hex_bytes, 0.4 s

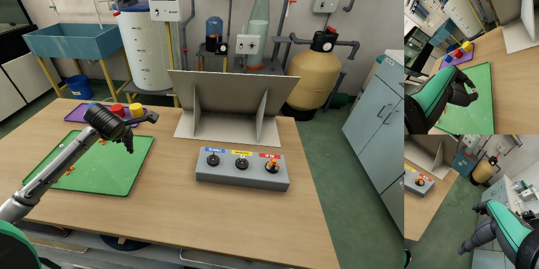R 413 275 163, 0 100 -1, 29 1 96, 96, tips 15 -12 123, 21 106 124, 4 106 125, -13 107 122, -28 104 102. L -239 446 444, -3 100 3, 31 4 -95, 2, tips 16 -34 125, 16 -58 126, 7 -44 66, -10 -41 59, -22 -41 54. Base. Head 17 39. Camera 532, -1 66 75, 100 1 0

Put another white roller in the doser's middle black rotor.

800800800800800800000800800800800800800800800800800800800800800800C34A0B7017F882DAE4FFF800800800800800800800800800800800800800800800800800800800800
